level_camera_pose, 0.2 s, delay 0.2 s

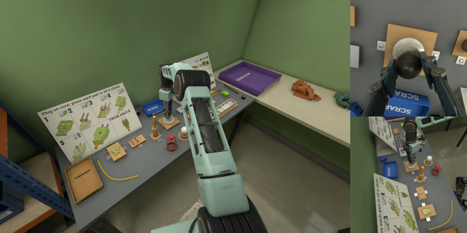R -43 626 708, 0 100 0, -41 0 -91, 41. Camera 1519, 0 68 73, 100 0 0
R489657427500600500459500409041

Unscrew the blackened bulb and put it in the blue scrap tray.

R489657427500600499543499410032
